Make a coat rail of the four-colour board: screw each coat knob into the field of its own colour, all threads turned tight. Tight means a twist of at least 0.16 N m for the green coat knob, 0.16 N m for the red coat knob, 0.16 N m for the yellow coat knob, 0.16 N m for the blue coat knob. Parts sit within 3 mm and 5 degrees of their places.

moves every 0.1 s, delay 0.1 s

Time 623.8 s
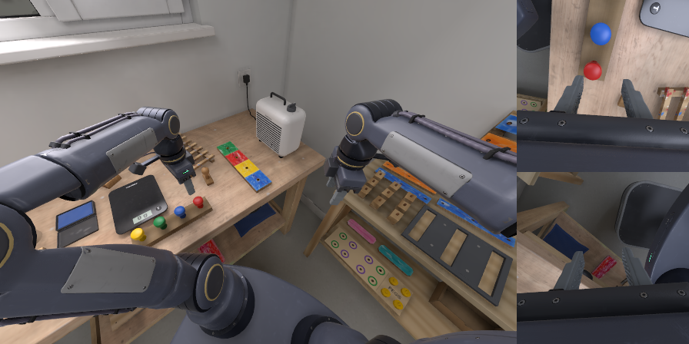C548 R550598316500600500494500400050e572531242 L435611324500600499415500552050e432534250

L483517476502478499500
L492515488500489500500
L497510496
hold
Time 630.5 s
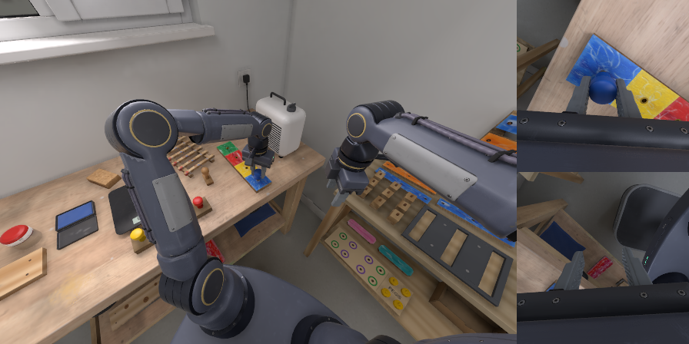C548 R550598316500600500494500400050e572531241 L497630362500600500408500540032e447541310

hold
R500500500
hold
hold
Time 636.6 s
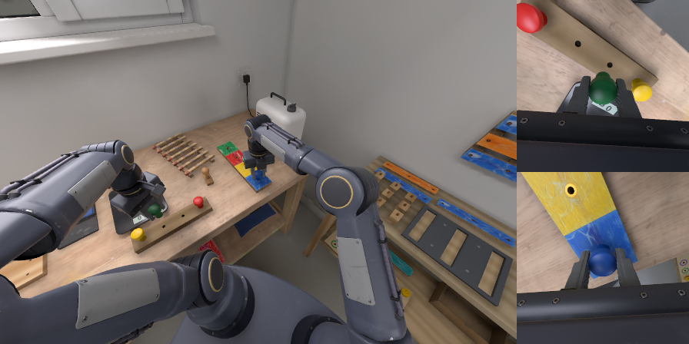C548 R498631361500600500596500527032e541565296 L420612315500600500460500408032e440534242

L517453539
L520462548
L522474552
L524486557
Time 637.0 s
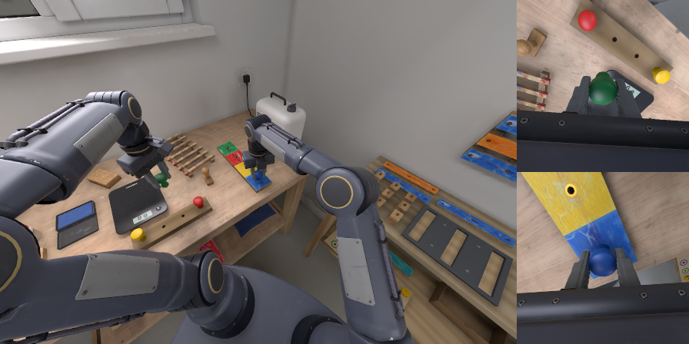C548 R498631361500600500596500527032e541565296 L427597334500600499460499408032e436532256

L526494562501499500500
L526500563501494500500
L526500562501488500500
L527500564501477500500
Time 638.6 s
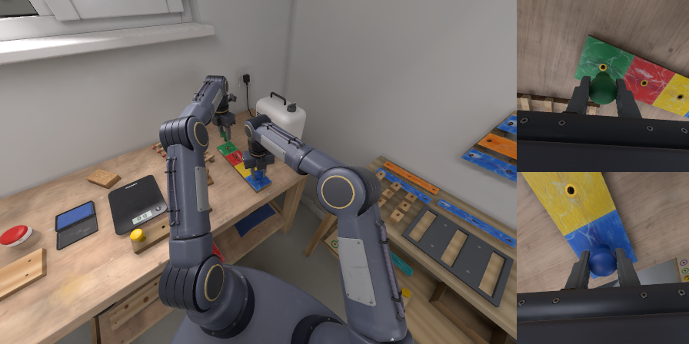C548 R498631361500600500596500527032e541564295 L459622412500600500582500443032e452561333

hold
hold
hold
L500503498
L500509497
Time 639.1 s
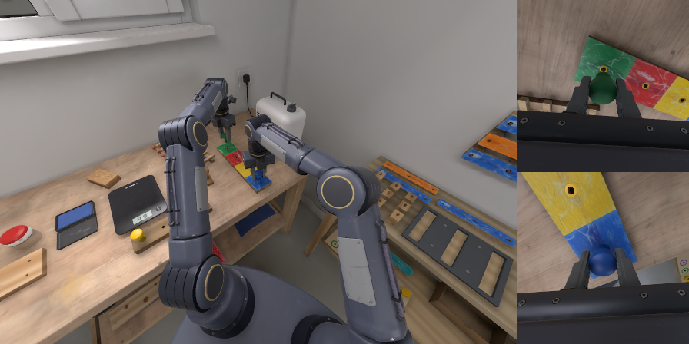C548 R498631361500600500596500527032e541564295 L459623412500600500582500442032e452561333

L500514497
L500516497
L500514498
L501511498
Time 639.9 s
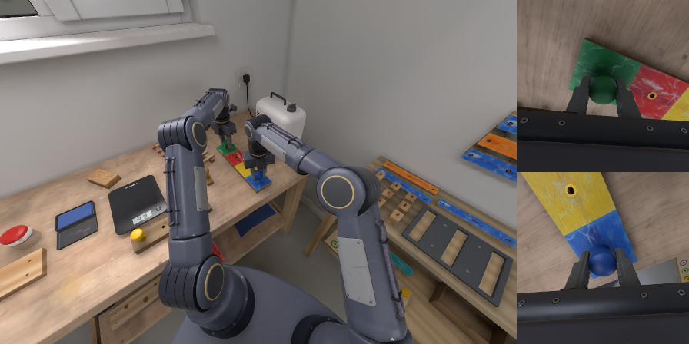C548 R498631361500600500596500527032e541564295 L459631411500600500582500442032e451562333

hold
R501500499500513500500 L500500498500513500500
R501500499500528500500 L500500498500528500500
R501501499500544500500 L500500498500544500500e492506503
R500501499500552500500 L500500499500552501500
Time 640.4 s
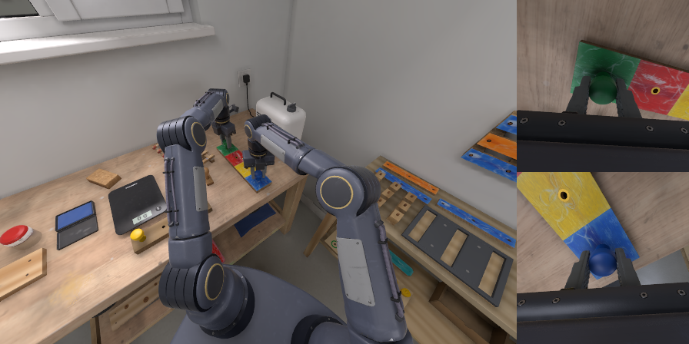C548 R498631361500600500600500502032e540564295 L459631411500600500565500424032e450562334

R500501499500558500500 L501500499500558501500
R500501499500559500500 L501500498500559500500
R501501499500559500500 L501500498500559500500
R501501499500560500500e488498496 L501500498500560500500
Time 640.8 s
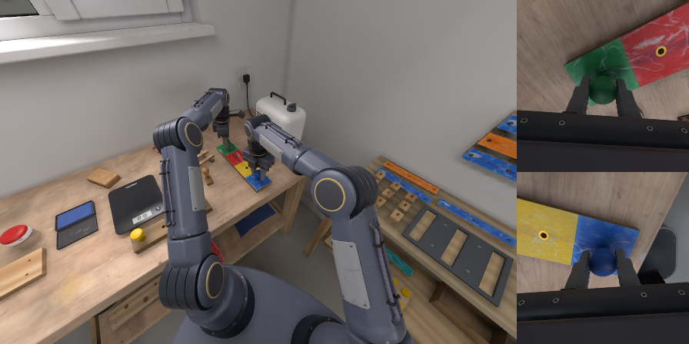C548 R498631361500600500570500429032e537562293 L459631412500600500490500400032e447563334

R501501499500559500500 L501500498500560500500
R501501499500559500500 L501500498500560500500
R501501498500560500500 L501500498500560500500e491507502
R500501498500559500500 L501500498500559500500
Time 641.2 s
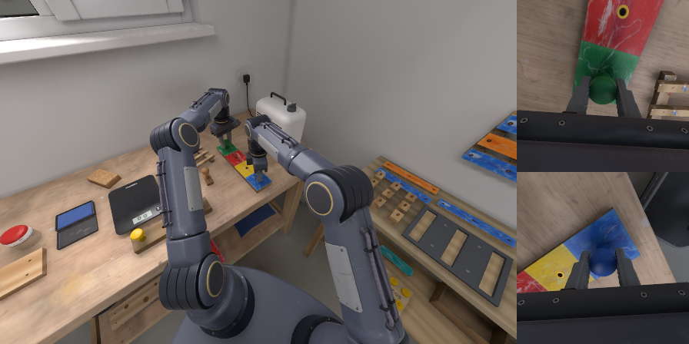C548 R498631361500600500484500401032e533561291 L459631412500600500414500449032e444565335

R500501498500559500500 L501500498500559500500
R500501498500559500500 L501500498500559500500
R500501498500560500500 L501500498500560500500
R501501498500559500500 L501500498500559500500
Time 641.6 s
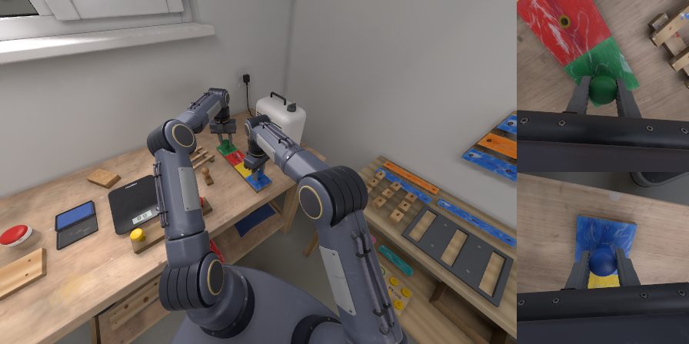C548 R498631361500600500423500436032e529561290 L459631412500600500402500519032e442567335

R500501498500559500500 L500500498500560500500
R500501498500558500500 L500500498500558500500e492507502
R500501498500559500500 L500500498500559500500
R500501498500559500500 L500500499500558500500
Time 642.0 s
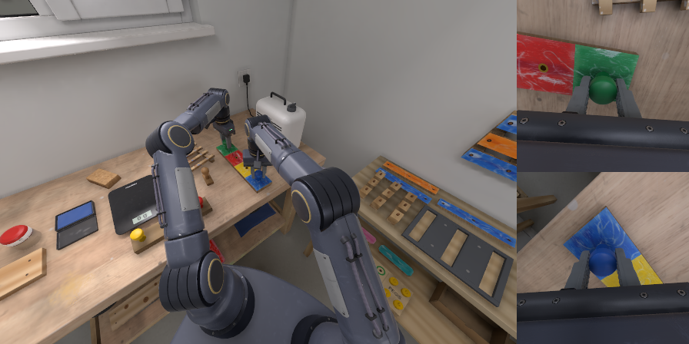C548 R498631361500600500401500514032e525561288 L459632411500600500448500586032e439569335

R500501498500559500500 L500500499501559500500
R501501499500560500500 L500500499501560500500
R501501499500559500500e487505497 L500500499501560500500
R501501499500557500500 L500500499501557500500
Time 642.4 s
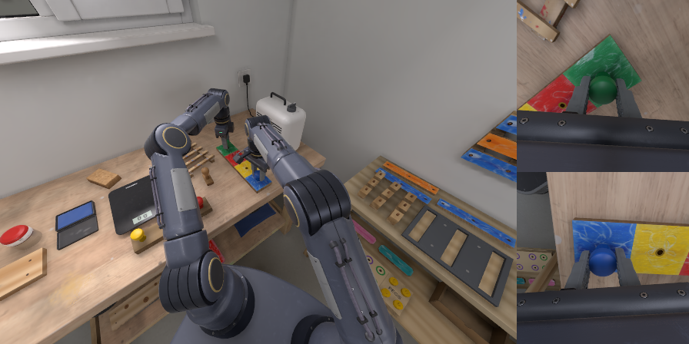C548 R498631361500600500444500583032e521562287 L459632411500600500529500596032e437570336

R500501499500550500500 L500500500501549500500
R500501499500539500500 L500500500501538500500
R500501499500522500500 L500500500501522500500
hold
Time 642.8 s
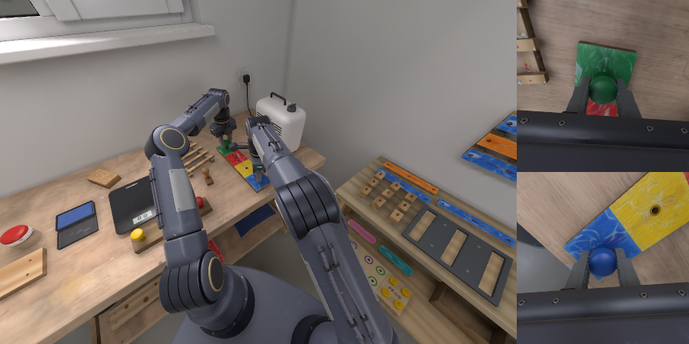C548 R498631361500600500504500600032e518563286 L459632411500600500580500560032e436571336

L501500500501502500500
hold
hold
R501501498500500500510 L501500500500499500510
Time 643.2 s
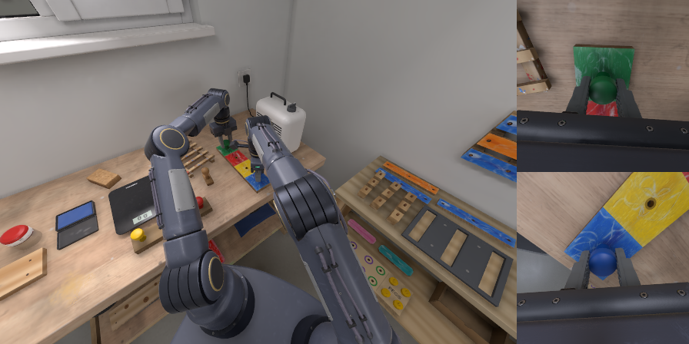C548 R498631361500600500507500600032e518563286 L459632411500600500582500557032e436571336

hold
hold
L500500499
R500499499
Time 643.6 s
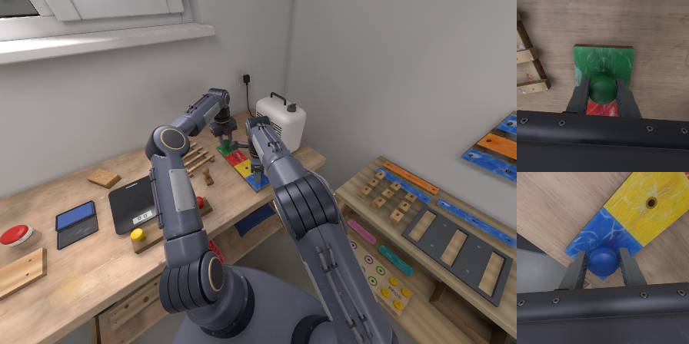C548 R498632361500600500508500600042e518563286 L459632412500600499582500557042e437572336

hold
R500499498501497500500 L501498498501498500500e498503501
R501499498500486500500 L501499499501487500500
R500499498500473500500 L501499499500473500500
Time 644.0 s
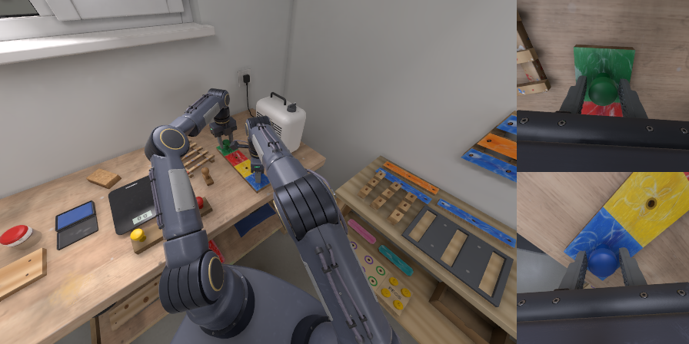C548 R498631361500600500504500600042e518562285 L459632411500600500580500559042e436572336

R501499499500458500500 L501499499500457500500
R501499499500448500500 L501498498500447500500
R501499499500443500500 L500498498500443500500
R501499499500440500500 L500498499500441500500
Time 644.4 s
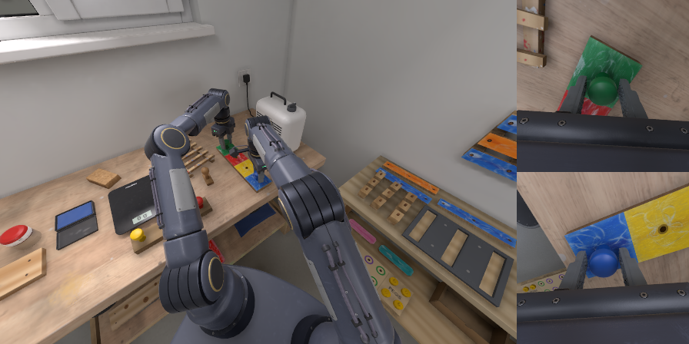C548 R498631361500600500446500584042e522562287 L459632411500600500531500595042e438570336

R500499498500440500500 L500499499500440500500
R501499499500441500500 L501499498500441500500e503498500
R500499499500441500500 L500499498500441500500
R500499499500442500500 L500499499500441500500
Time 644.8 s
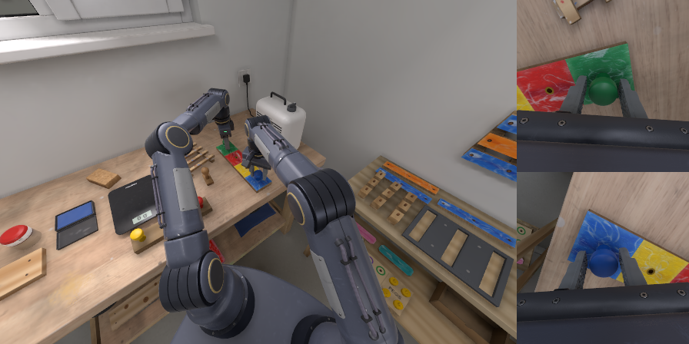C548 R498631361500600500401500515042e526561289 L459632411500600500450500586042e439568335

R500499498500442500500 L501499499500442500500
R501499498500440500500 L501499498500441500500
R501499499500440500500 L500498498500440500500
R500499499500441500500e506503504 L500498499500441500500
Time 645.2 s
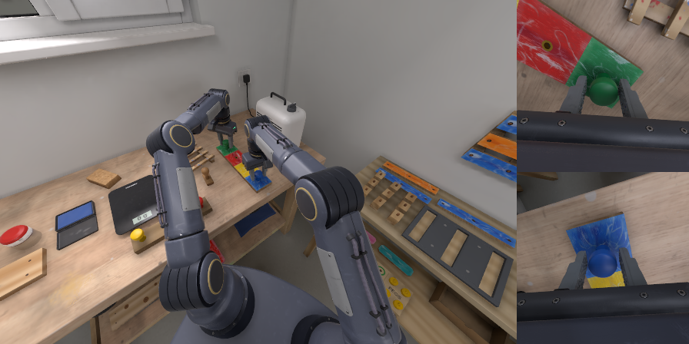C548 R498631361500600500422500438042e530561290 L459632411500600500402500522042e442566335

R501499499500441500500 L500499499500441500500
R500500498500442500500 L501499499500442500500e504500500
R501499498500441500500 L501498498500441500500
R501499499500441500500 L500499498500441500500
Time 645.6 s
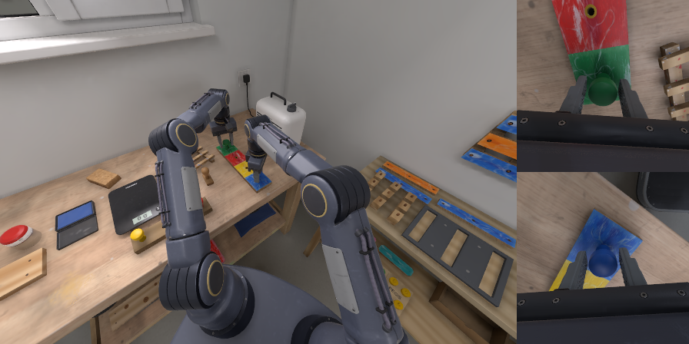C548 R498632361500600500493500400042e533562292 L459632412500600500418500443042e444565335

R501499499500441500500 L501499499500441500500
R500500498500442500500 L501499499501441500500
R500499498500441500500 L500499499501441500500
R500499498500441500500 L500498498500441500500
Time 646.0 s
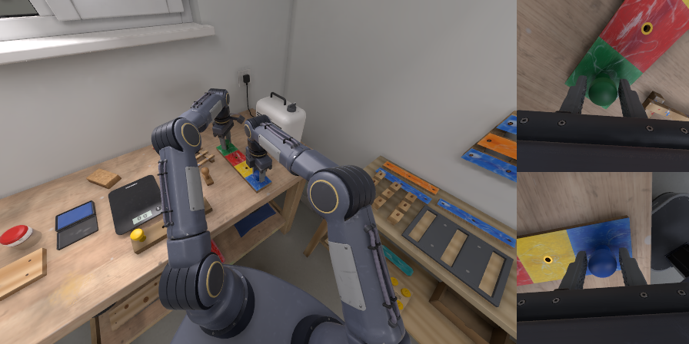C548 R497631361500600500577500436042e537563294 L459632411500600500499500400042e448563334

R501499499500442500500 L501499498500442500500
R501499499500442500500 L501499499500442500500e505501501
R501499499500450500500 L500499499500450500500
R500499499500462500460 L500498499500461500460
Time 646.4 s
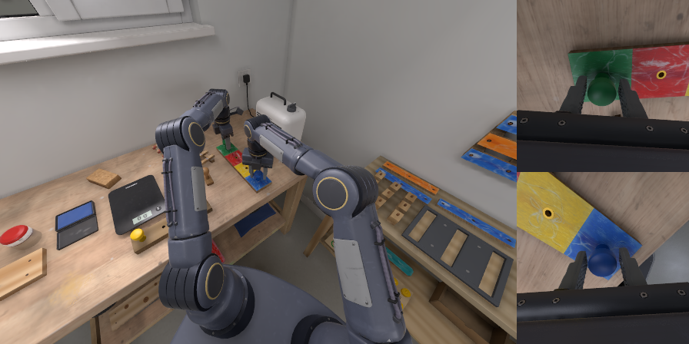C548 R498631361500600500600500500042e540564295 L459632412500600500564500423042e450563334

R500499499500478500460 L501499498500478500460
R501499499500492501460 L501499498500493500460
R501499498500499501461 L500499498500499500500
L500499498500500500466
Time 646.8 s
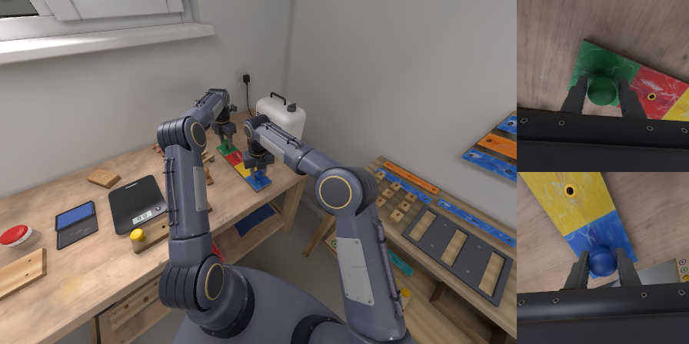C548 R498631361500600500596500527032e541565296 L459632411500600500582500442033e451562334

hold
R500500499500502500500 L501499499500503500500
R500500499500513500500 L501499499500513500500
R500501499500527500500 L501500499500527500500
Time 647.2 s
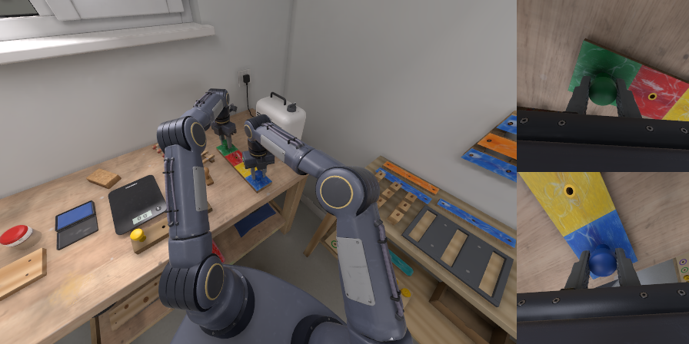C548 R498631361500600500597500525032e541565296 L459632412500600500580500440032e451562334

R500501498501543500500 L500500498500542500500
R500501498501553500500 L500500498500553500500
R500501498500558501500 L500500498500557500500
R500501498500560501500 L500500498500560500500
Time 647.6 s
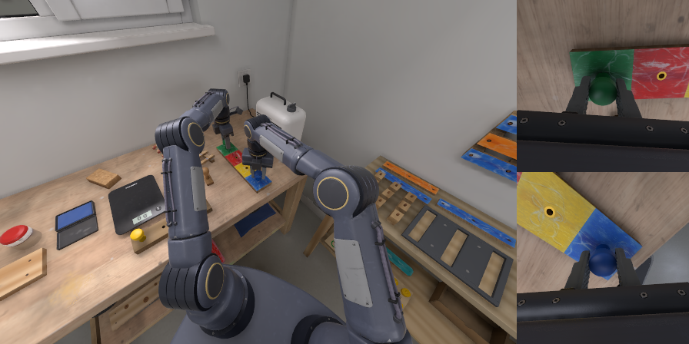C548 R498631361501600500593500463032e538563294 L459632412500600500530500405032e448563334

R500501499500558500500 L500500498500558500500
R500501499500560500500 L500500499500560500500
R501501499501560500500e488497495 L501500499500560500500e491506502
R501501499501560500500 L501500499501560500500
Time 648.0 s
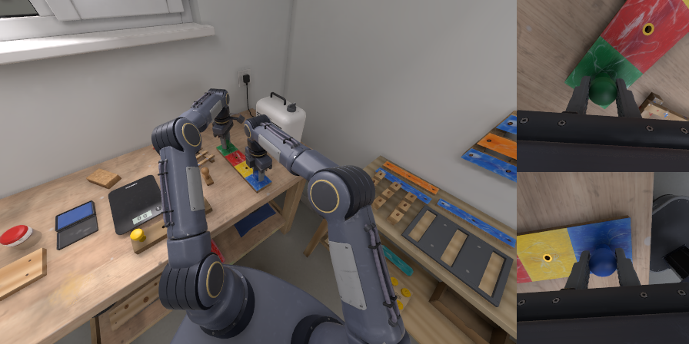C548 R497631361500600500526500403032e534562293 L459632412500600500441500419032e445565335

R501501499500559500500 L500500499500558500500
R501501499500560500500 L501500499500560500500
R501501498501560500500 L501500499500560500500
R501501498501560500500 L501500499500559500500
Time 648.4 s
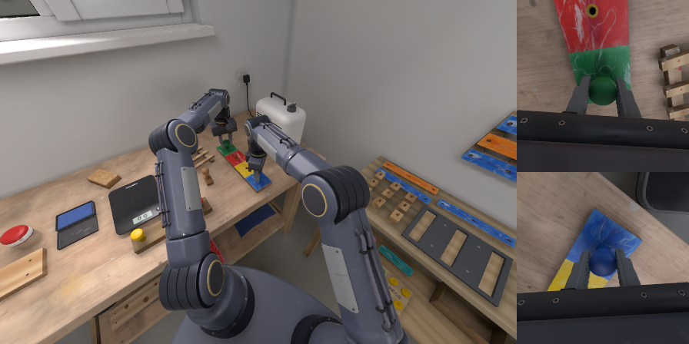C548 R498632361500600500456500410032e531561291 L459632412500600500402500478032e443566335

R501501498500560500500 L500500499500560500500e492508502
R501501499500560500500 L500500499501560500500
R501501499500559500500 L500500499500558500500
R501501498500560500500 L500500499500559500500
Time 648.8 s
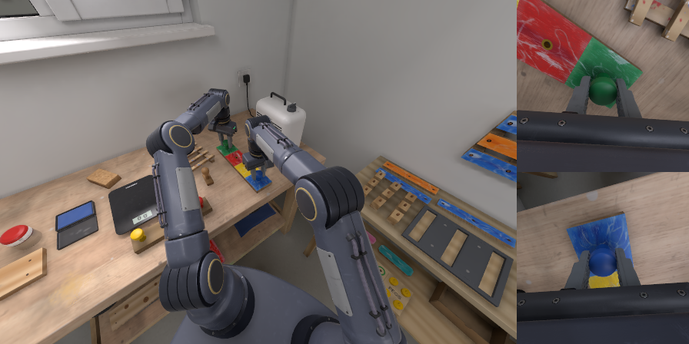C548 R498631361500600500404500472032e527561289 L459632412500600500418500557032e440568335

R501501498500560500500 L500500499500560500500
R501501498500559500500 L501500499500559500500
R501501498500560500500 L501500499500559500500
R501501499500559500500 L500500499500558500500
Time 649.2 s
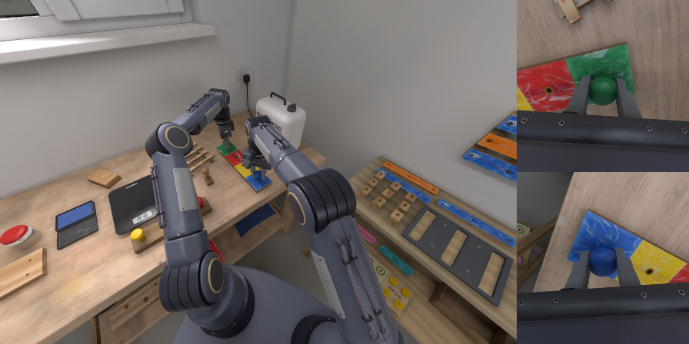C548 R498631361500600500415500553032e523561287 L459632412500600500488500599032e439569336

R501501499500559500500e487506498 L500500498500559500500e493508502
R501501499500557500500 L500500498500557500500
R501501498500550500500 L500500498500550500500
R501501498500538500500 L501500499500538500500
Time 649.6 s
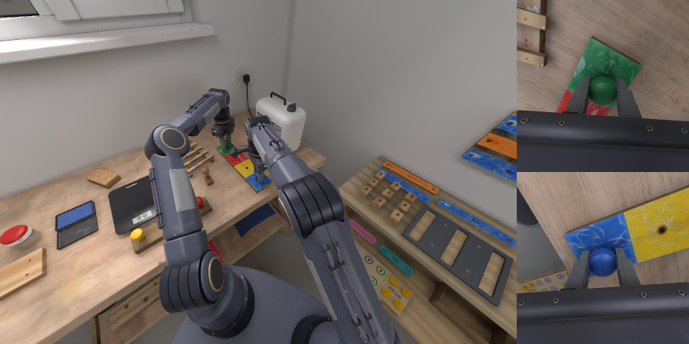C548 R498631361500600500480500598032e519562286 L459632412500600500564500577032e436571336

R501501498500522500500 L501500499500521500500
L501500499500508500500
hold
hold
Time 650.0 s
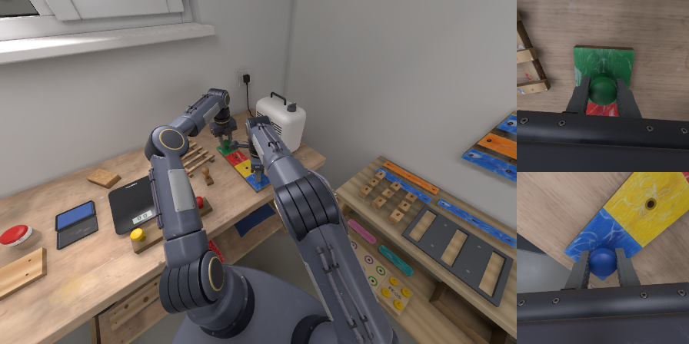C548 R498631361500600500507500600032e518562286 L459632412500600500582500557032e436572336

R500501499500500500510 L501500499500499500510
hold
hold
hold
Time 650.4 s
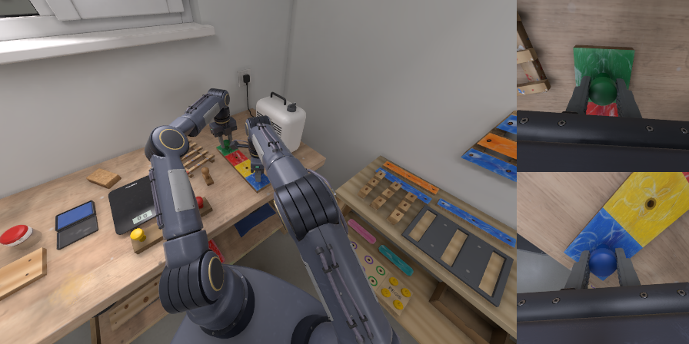C548 R498631361500600500508500600034e518563286 L459632412500600500582500558032e436572337

hold
R501499498
R501499498500497500500 L500498498501498500500
R501499498500486500500 L500499498501487500500
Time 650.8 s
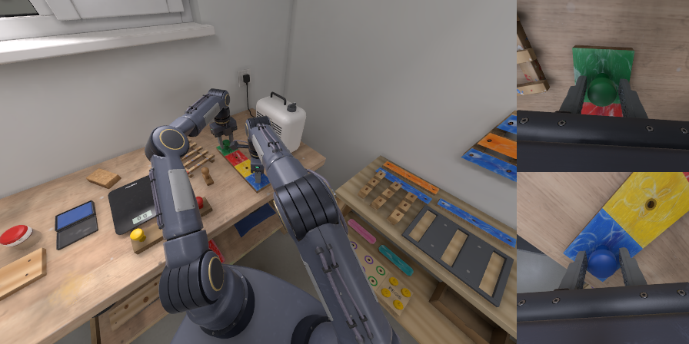C548 R498632361500600500507500600042e518562286 L459632412500600500581500558042e436572336

R501499499500473500500 L500499498500473500500
R501499499500458500500 L501499499500457500500
R500499499500448500500 L501498499500448500500
R500499498500443500500 L500498499500443500500e503499501
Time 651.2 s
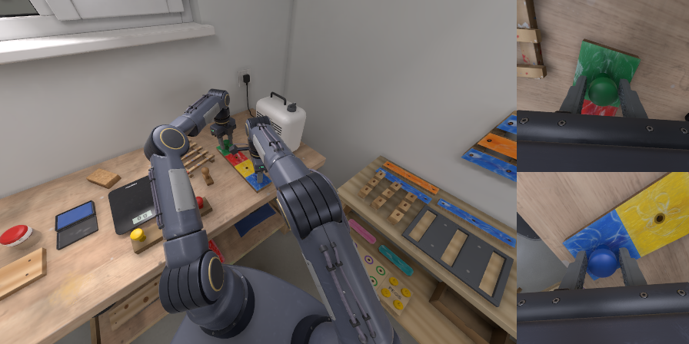C548 R498632361500600500464500593042e521562287 L459632411500600500549500587042e437570336

R501499498500441500500 L500498499500442500500
R501499499500441500500 L500499498500441500500
R501499499500442500500 L501499498500442500500
R500499499500441500500 L501499499500441500500
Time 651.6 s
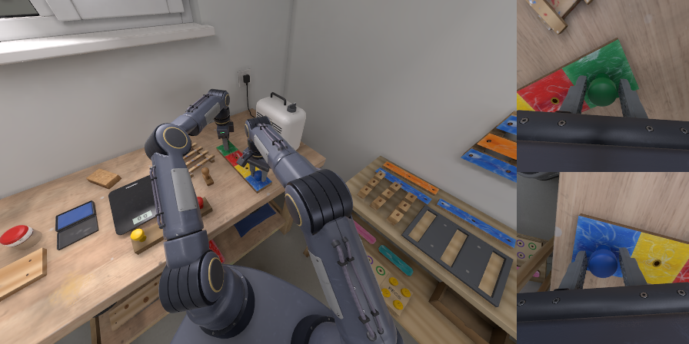C548 R498632361500600500406500535042e525561288 L459632411500600500468500595042e439569335

R500499498500442500500e507502503 L500499499500442500500
R500499499500441500500 L501499498500441500500
R501499498500442500500 L501498498500441500500
R501499499500441500500 L500498499500441500500
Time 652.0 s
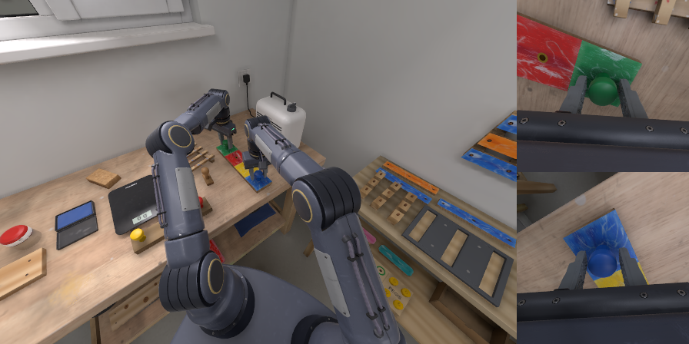C548 R498632361500600500416500446042e529561290 L459632411500600500405500531042e442567335

R501499499500441500500 L500498499501441500500e504498500
R500499499500441500500 L500499499501441500500
R501499498500440500500 L501499498500440500500
R501499498500441500500 L501499498500442499500
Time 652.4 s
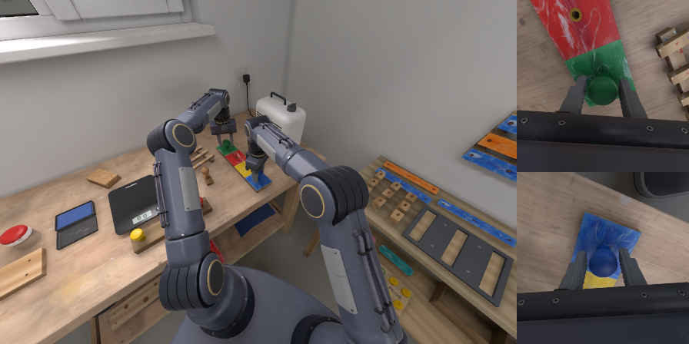C548 R498631361500600500483500401042e533562291 L459632412500600500413500451042e444565334

R501500499500441500500 L501499498500441500500
R500500499500441500500 L500499499500441500500
R500499498500441500500 L501499499500440500500
R500499498500440500500 L500499499500440500500e504500501
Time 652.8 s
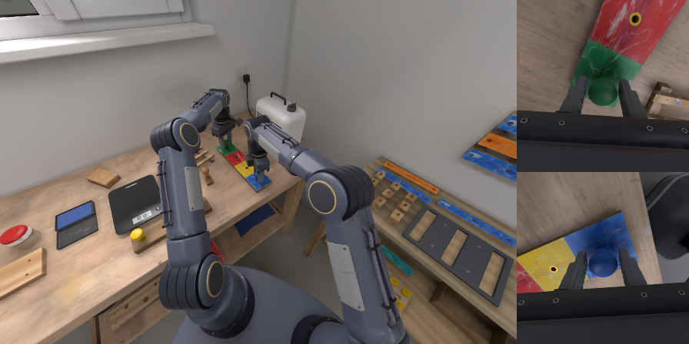C548 R498632361500600500553500415042e537563293 L459632411500600500468500405042e447564334

R500499498500442500500 L501498498500442500500
R501499499500440500500 L500499499500440500500
R501499499500443500500 L501499499501443500500
R501499499500450500500 L501499499501450500500
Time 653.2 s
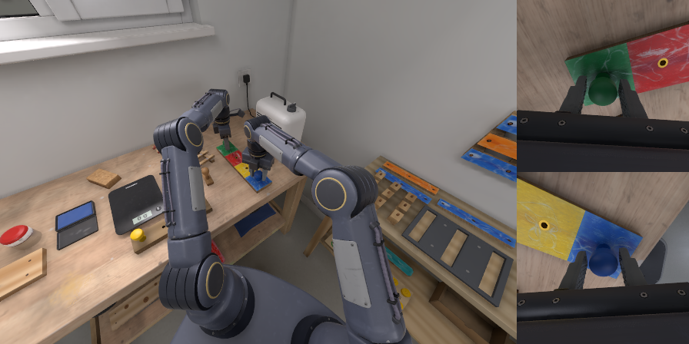C548 R498632361500600500598500482042e540564295 L459632412500600500548500413042e449563334

R500499498500463500460 L500498498500463500460
R500499499500478500460 L500498498500478500460
R501499499500491500460 L500499498500491500460
R500499498500499501464 L501499498500499500465
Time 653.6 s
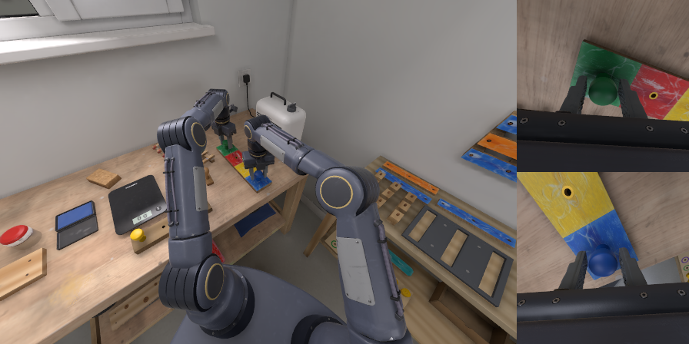C548 R498632361501600500596499527033e541565296 L459632411500600500582500443033e451562334

R500499498500503501500 L501499499500503500500
R500500498500514500500 L501500499500514500500
R500501499500527500500 L500501499500527500500
R500501499500542500500 L500501498500542500500
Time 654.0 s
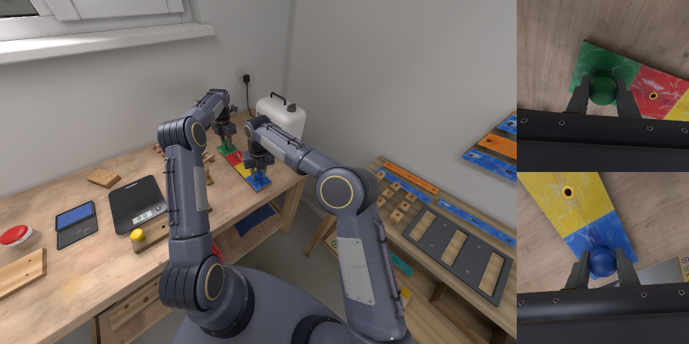C548 R498632361501600500599500515032e540565296 L459632412500600500575500433032e450562334

R501501499500553500500e490497495 L500501498500553500500
R501501499501558500500 L500501498500558500500
R501501499501559500500 L500501498500559500500
R501501499500559500500 L500501498500559500500e490506502
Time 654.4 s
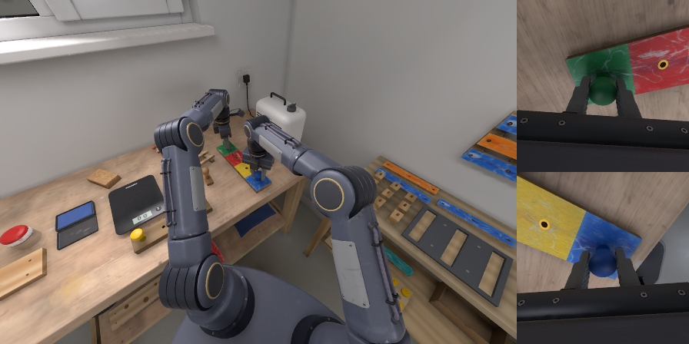C548 R498632361500600500584500446032e537563294 L459632412500600500511500401032e448563334

R501501499500560501500 L500501499500560500500
R501501499501560500500 L500501499500560500500
R501501499501559500500 L500501499501559500500
R501501499501559500500 L500501499501559500500
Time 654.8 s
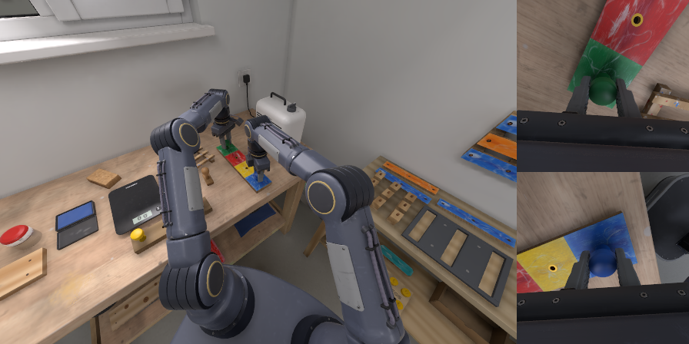C548 R498632361500600500516500401032e533562292 L459632412500600500434500425032e445565335

R501501499501560500500 L500501499500560500500
R501501499500560500500 L500501499500560500500
R501501499500559500500 L500501499500560500500e491508502
R501501499500560500500 L500501499501561500500
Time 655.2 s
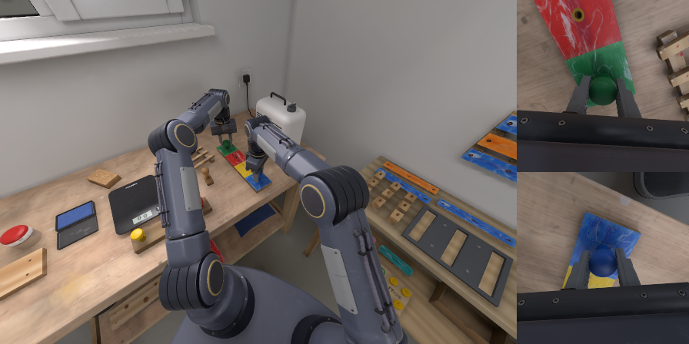C548 R498632361500600500438499422032e530561290 L459632412500600500400500498032e442567335

R501501499500559500500 L500501499501560500500
R501501499500559500500 L500501499500559500500
R501501499500559500500 L500501499500559501500
R501501499500560500500 L500501499500560501500
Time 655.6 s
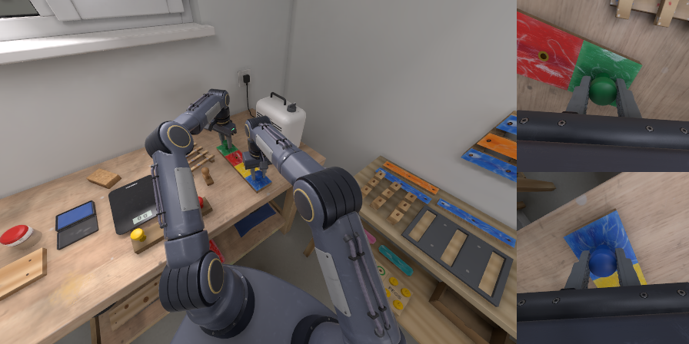C548 R498632361500600500400500493032e526561289 L459632412500600500432500573032e440568336

R501501499500559500500 L500501499500560500500
R501501499500560500500 L500501499500560500500
R501501499500559500500e486505497 L500501499501559500500e493508502
R501501499500558499500 L500501499501558500500
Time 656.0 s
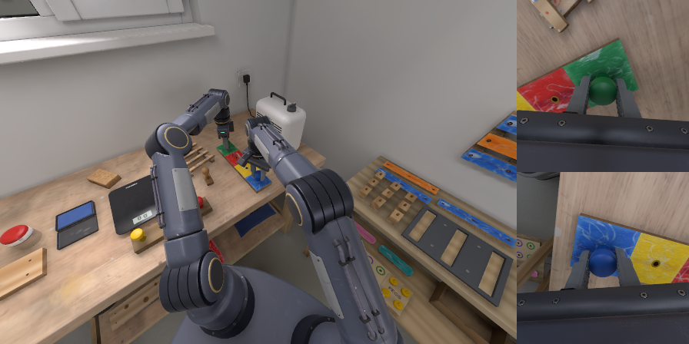C548 R497632361499600500428500569032e522562287 L459632412500600500508500600032e438570336

R501501499500558499500 L500501499500558500500
R501501499500551500500 L500501499500551500500
R501501499500539500500 L501501499501539500500
R501501499500522500500 L501501498501523500500
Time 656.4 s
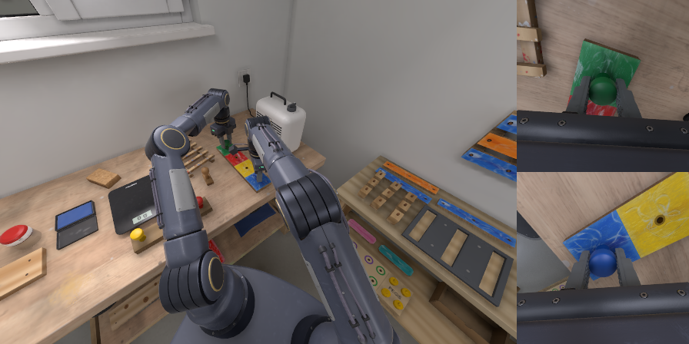C548 R497632361500600500495500600032e518562286 L459632412500600500573500568032e436572336

hold
L500501498500502500500
hold
R501501499500500500500
R501501499500500500510 L500501498500500500510
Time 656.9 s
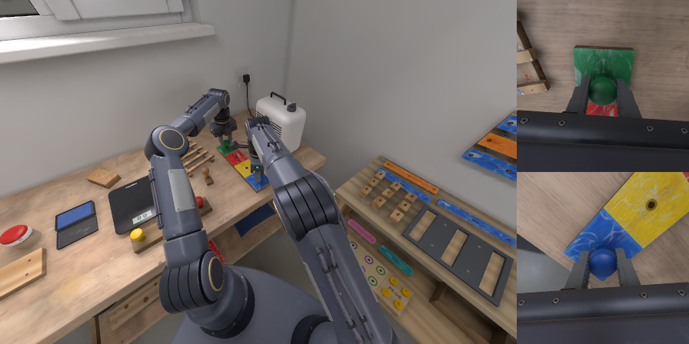C548 R497632361500600500507500600032e518563286 L459632412500600500582500558032e436572336

hold
hold
hold
L501499499
hold
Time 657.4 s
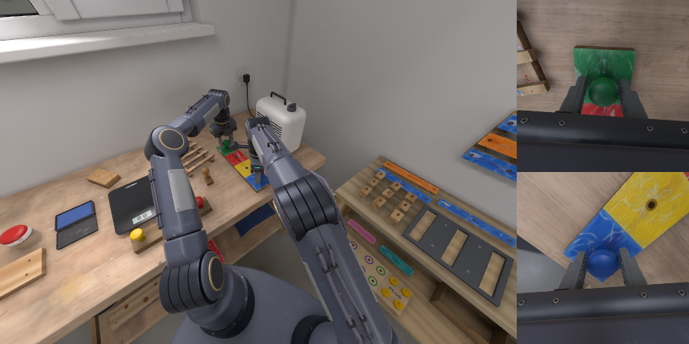C548 R498632361500600500507500600042e518563286 L459633411500600500582500558042e436572336

R501499499500498500500 L501498499500498500500
R501499499500487500500 L500499499500487500500
R501499499500473500500 L500499499500473500500
R501499498500457500500 L501499498500457500500e501499500
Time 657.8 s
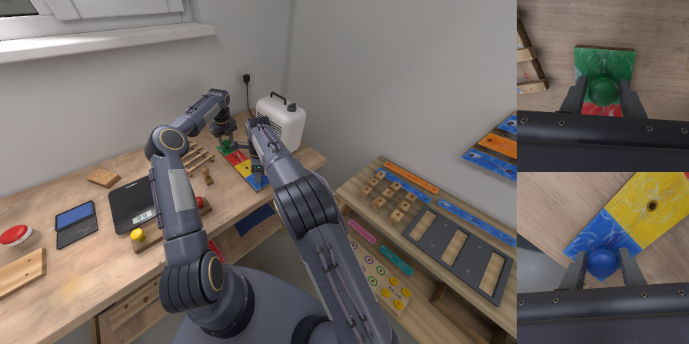C548 R498632361500600500489500599042e519562286 L459632411500600500570500572042e436571336

R500499498500448500500 L501498498500448500500
R500499498500442500500 L500499499500442500500
R501499499501440500500 L500499499500440500500
R501499499501440500500 L501499498500440500500
